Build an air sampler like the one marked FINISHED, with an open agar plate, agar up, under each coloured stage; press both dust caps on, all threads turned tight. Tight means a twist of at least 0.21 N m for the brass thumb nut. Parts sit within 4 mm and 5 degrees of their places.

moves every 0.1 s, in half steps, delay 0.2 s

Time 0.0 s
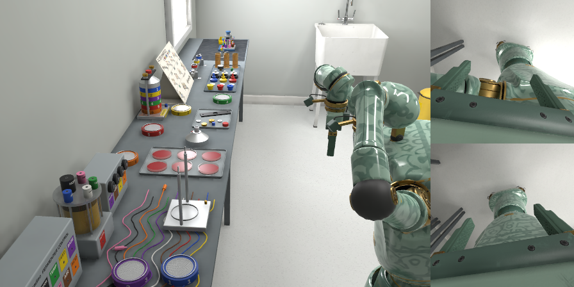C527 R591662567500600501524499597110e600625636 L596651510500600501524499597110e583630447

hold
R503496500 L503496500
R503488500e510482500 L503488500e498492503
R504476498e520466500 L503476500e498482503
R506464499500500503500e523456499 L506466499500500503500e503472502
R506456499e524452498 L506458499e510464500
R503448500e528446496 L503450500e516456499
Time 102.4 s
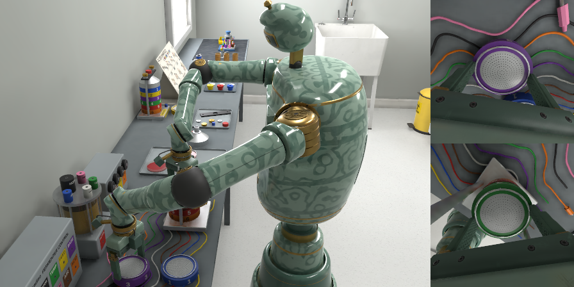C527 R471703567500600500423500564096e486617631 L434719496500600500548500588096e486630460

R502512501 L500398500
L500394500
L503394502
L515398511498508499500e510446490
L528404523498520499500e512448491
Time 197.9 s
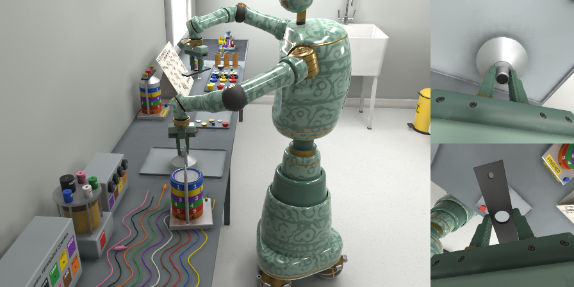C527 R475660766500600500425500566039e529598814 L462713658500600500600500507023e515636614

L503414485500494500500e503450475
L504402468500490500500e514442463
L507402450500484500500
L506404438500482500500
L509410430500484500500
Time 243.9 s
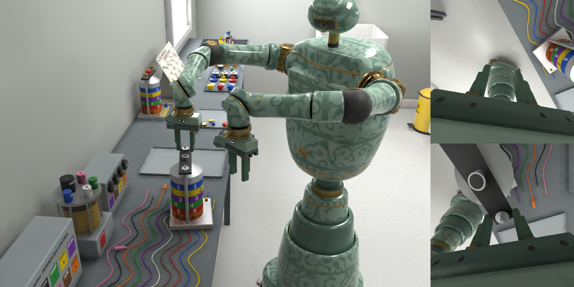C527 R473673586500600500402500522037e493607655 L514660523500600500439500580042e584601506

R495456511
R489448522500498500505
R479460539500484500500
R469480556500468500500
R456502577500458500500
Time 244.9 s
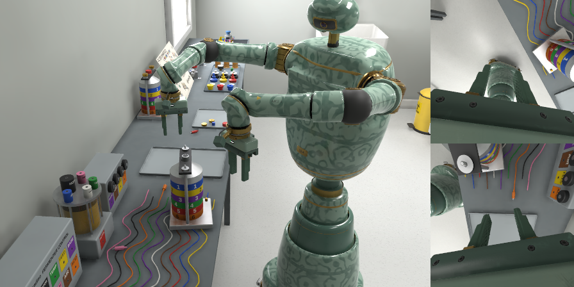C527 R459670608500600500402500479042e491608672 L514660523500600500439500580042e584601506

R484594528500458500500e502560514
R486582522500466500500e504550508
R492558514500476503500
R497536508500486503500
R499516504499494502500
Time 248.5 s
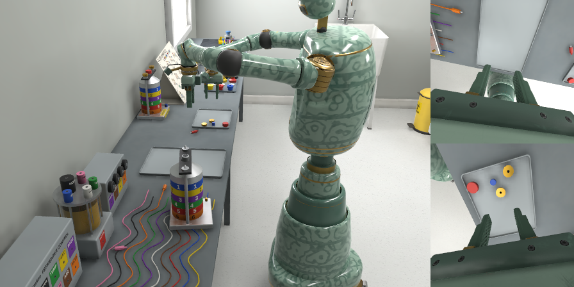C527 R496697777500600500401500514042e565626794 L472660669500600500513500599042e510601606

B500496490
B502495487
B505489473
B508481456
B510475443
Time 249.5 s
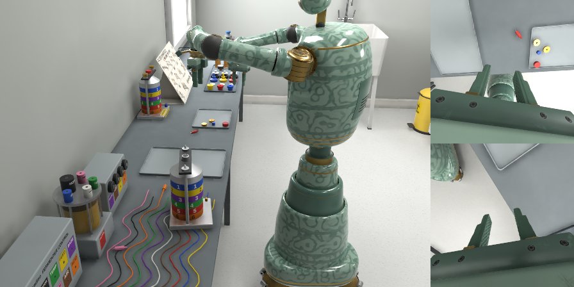C527 R533697827500600500410500543042e604626822 L479660730500600500542500591042e496601660

B507481456
B505488471
B502495488
hold
hold
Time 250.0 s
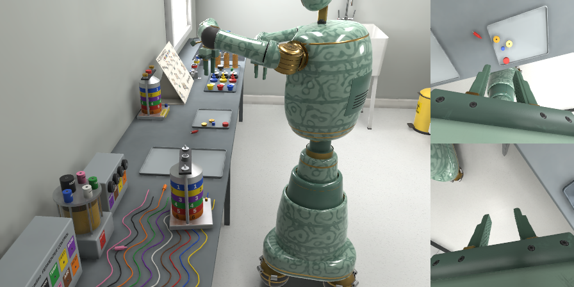C527 R563697852500600500419500559042e631626834 L491660767500600500558500581042e495601694

hold
hold
hold
hold
hold
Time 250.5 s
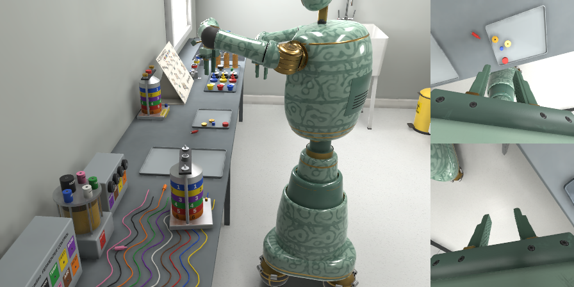C527 R563697852500600500419500559042e632626834 L491660767500600500558500581042e495601695

L502510501
L503524502
L502548504
L502568507
L504586508500502500500
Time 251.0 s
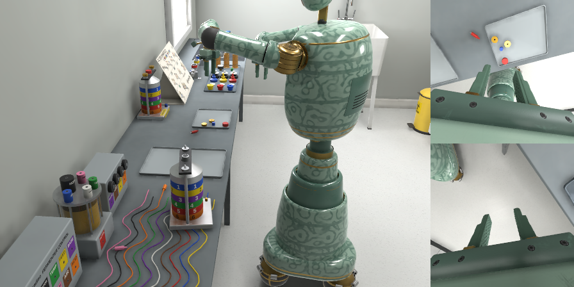C527 R563697852500600500419500559042e632626834 L491663768500600500558500581042e495602695

L506594509
L504598508
L504600508
L505600511
L505598511502502501500
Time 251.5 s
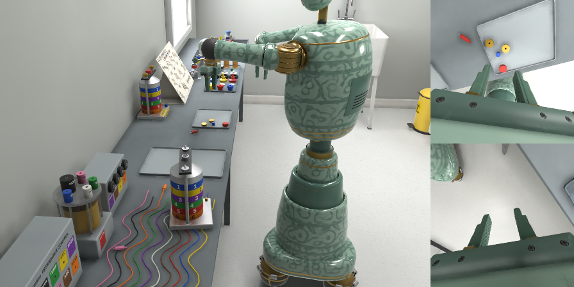C527 R563697852500600500419500559042e632626834 L492685770500600500559500581042e495615699

L504590508
L502578507
L502554507
L502534504
L502514501
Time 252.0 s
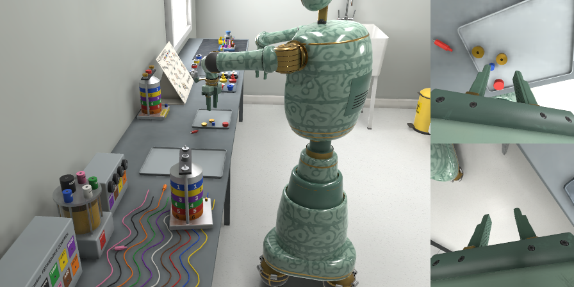C527 R563697852500600500419500559042e632626834 L492711773500600500559500581042e498631705

hold
hold
L498508499
L498518496
L496528495501500498500
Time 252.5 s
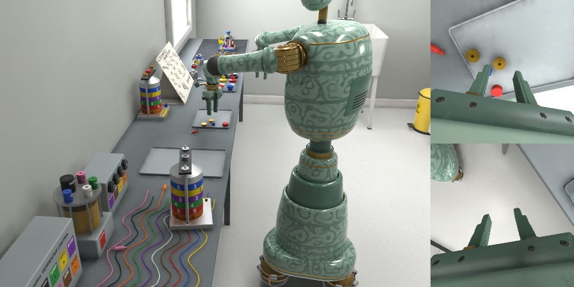C527 R563697852500600500419500559042e632626834 L492715773499600500559500581042e500634706

L498534493
L498532496
L500528497
L500522500e507508510
L503518500
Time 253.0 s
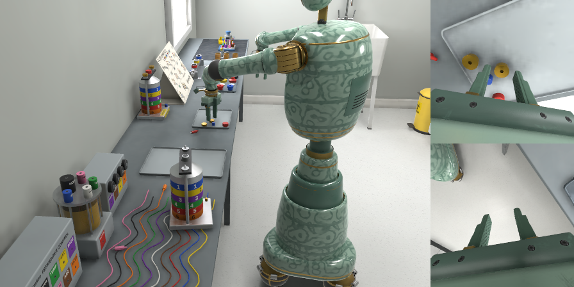C527 R563697852500600500419500559042e632626834 L491724772500600500559500581042e501639706

hold
L501502498
hold
L500498500500500500460
L500498500500500500460
L501500498500502500465
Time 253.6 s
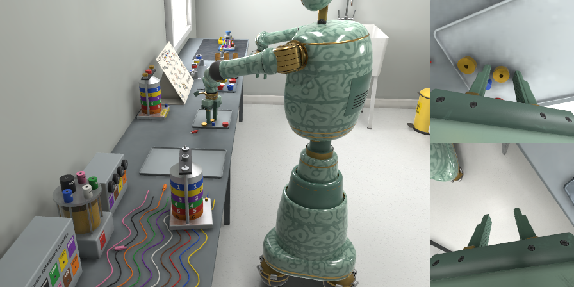C527 R563697852500600500419500559042e632626834 L492727772500600500559500581042e502640707

L501500498
hold
hold
L500486500500498500500
L501470498500494500500
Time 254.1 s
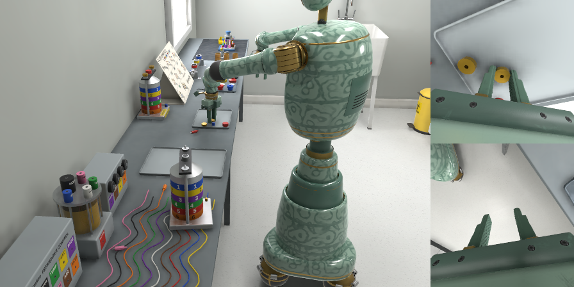C527 R563697852500600500419500559042e632626834 L492727772500600500560500580025e502640707

L496444495500490500500
L491422488500486500500
L483410475500470500500
L473408463499456502500
L465418452498454499500
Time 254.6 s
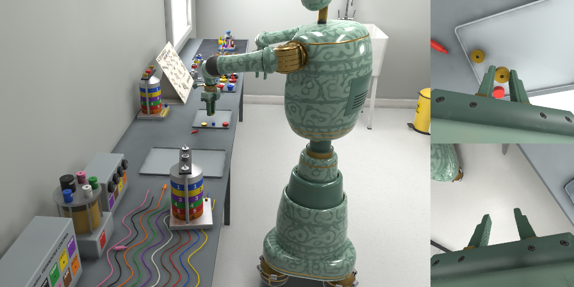C527 R563697852500600500419500559042e632626834 L490714771500600501552499585025e499633704

L463434448498460499500
L468454456498466499500
L471468462499468502500
L465470452499460502500
L455464440500452500500
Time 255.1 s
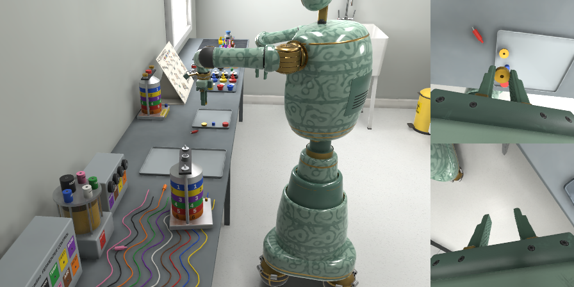C527 R563697852500600500419500559042e632626834 L482696759500600500518500598025e492620691

L447460427500446500500e491466438
L442458420500446500500
L440456419500446500500
L442458420497446500500
L442458420497444500500
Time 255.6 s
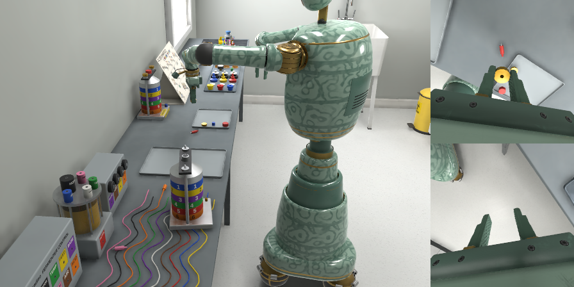C527 R563697852500600500419500559042e632626834 L468686741500600501472499596025e490613676

L442458420499446502500
L440456419499446502500
L440456419499446502500
L439456421499446502500
L439458421499444502500
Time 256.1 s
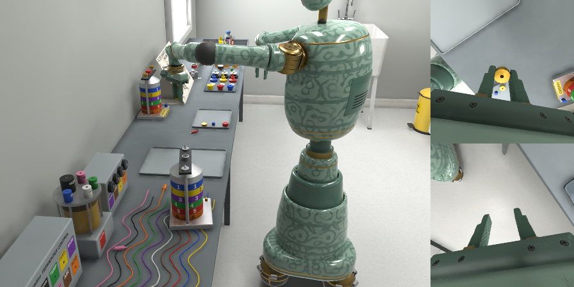C527 R563697852500600500419500559042e632626834 L452675719500600500429500570025e491608660

L441458422499446502500
L441458422499446502500
L444460427499450502500
L450464436499456502500
L464472454499468502500
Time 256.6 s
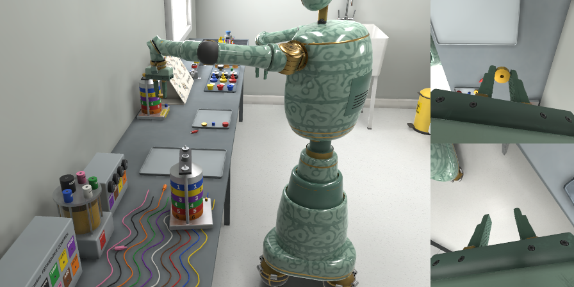C527 R563697852500600500419500559042e632626834 L436664698500600501404500527025e492605653

L478482472499480502500
L491492486
hold
hold
L502498501500500500500
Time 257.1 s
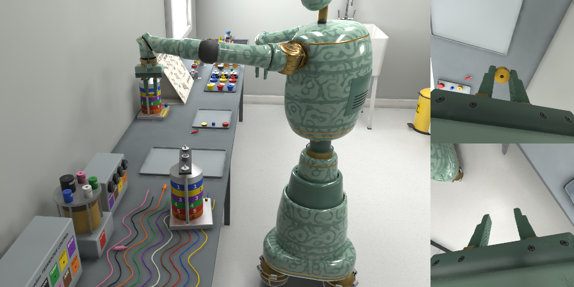C527 R563697852500600500419500559042e632626834 L429659689500600500400500506025e493604653

B500500501
B499503510
B496508526
B493513543
B490516556
B489518563
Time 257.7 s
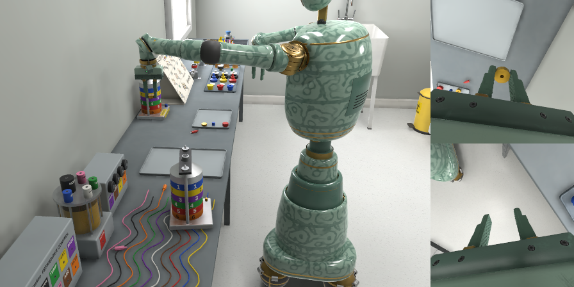C527 R555698848500600500416500555042e627626833 L430659678500600500400500501025e494604648

B489519564
B491517559
B492514548
B495510532
B498505514
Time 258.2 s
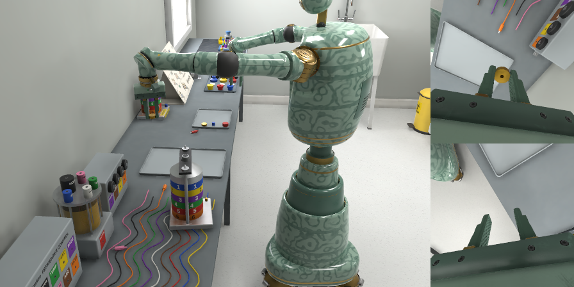C527 R523697818500600500406500535042e597626821 L439659625500600501402500478025e508604611

B499503512
B499507524
B498513542
B496517556
B495519564
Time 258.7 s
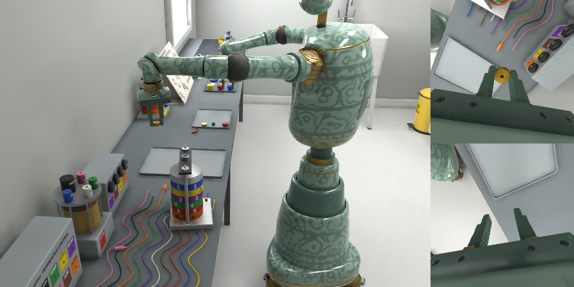C527 R512698807500600500404500527042e585626815 L445658608500600500405500470025e515604598

B495520565
B496518560
B497515551
B498511536
B499506519
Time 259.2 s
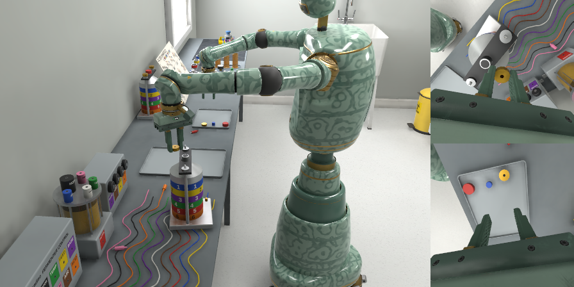C527 R487697769500600500400500504042e556626794 L467659559500600501414500449025e537604567

hold
hold
hold
hold
hold
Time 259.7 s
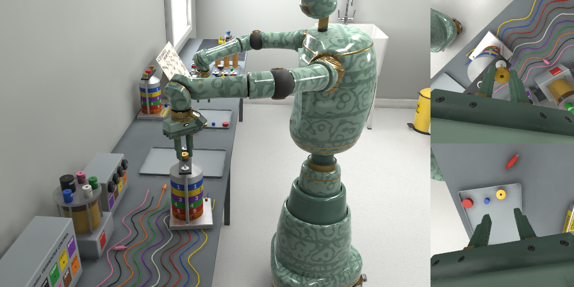C527 R483697761500600500400500499042e549626787 L473659551500600500416500445025e545604559

hold
hold
R500510500 L502508504
R501522498 L502516504
R502542497 L502520504
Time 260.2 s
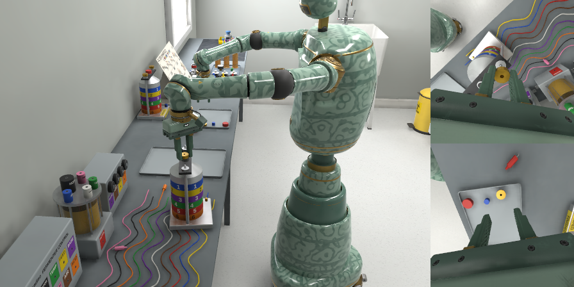C527 R483697761500600500400500499042e549626787 L473659550500600500416500445025e545604559

R504560495 L501520506
R504570495 L502520504
R502568494500498500500 L502516501
R502550497 L500510500
R501530498 L500508500
